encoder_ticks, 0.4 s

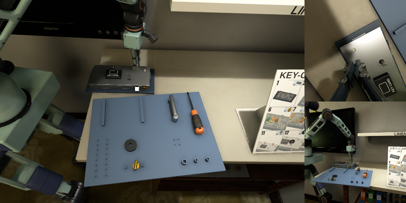R joints -14 43 45 106 -39 48 82, 352 360 59, 0 0 -100, -6 -100 0, 8. Torso joints 308. Base. Camera 506 -229 613, -7 59 -81, 99 17 3
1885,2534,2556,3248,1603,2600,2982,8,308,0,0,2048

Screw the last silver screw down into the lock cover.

1893,2542,2567,3245,1595,2607,2944,23,308,0,0,2048
